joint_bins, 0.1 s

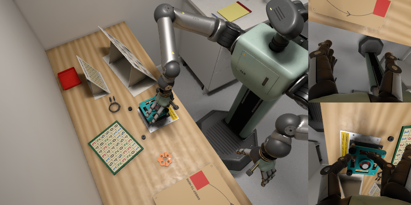R joints 120 39 -118 111 -73 15 153, 510 -209 150, 5 0 -100, 99 10 5, 38, tips 0 -30 145, 23 103 129, 0 26 147, -23 103 129. L joints 151 47 -132 120 -78 36 -118, 439 282 277, 0 0 -100, 0 -100 0, 126, tips 0 76 145, 23 -74 147, 0 -74 147, -23 -74 147. Torso joints 698. Base. Camera 887 263 1222, -29 -43 -86, -80 60 -4

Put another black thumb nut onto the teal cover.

127 120 126 109 130 135 93 76 128 128 128 128 128 128 128 128 128 128 128 128 128 128 128 128 128 128 128 255 128 128 128 128 128 128 128 128 128 128 128 128 128 128 128 128
